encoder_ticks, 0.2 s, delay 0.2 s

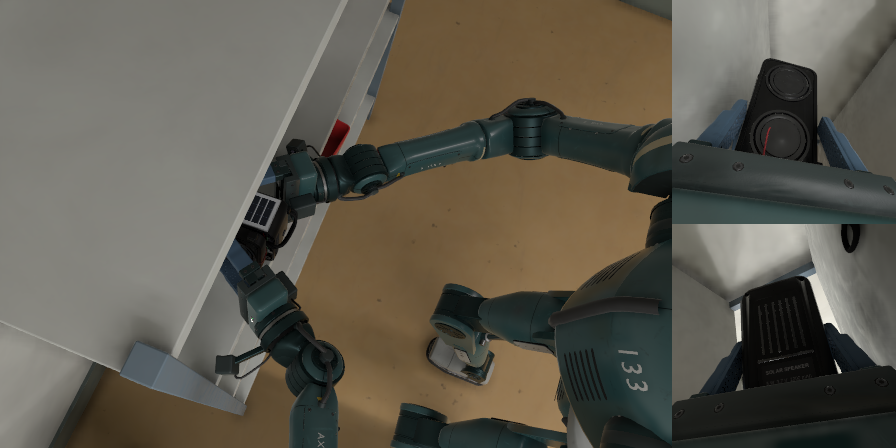R joints 34 24 -47 90 -135 2 97, 607 -10 985, 74 67 10, -6 21 -98, 88. L joints 88 39 -115 107 -27 -42 -157, 589 57 999, 86 -50 -13, 5 -16 99, 84. Torso joints 395. Camera 427 239 1805, 4 -33 -94, -93 -37 9
2434,2318,1519,3071,510,2074,3146,88,3051,2494,737,3268,1735,1569,261,84,395

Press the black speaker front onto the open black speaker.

2435,2318,1522,3070,512,2074,3148,78,3053,2506,731,3294,1733,1563,253,74,395
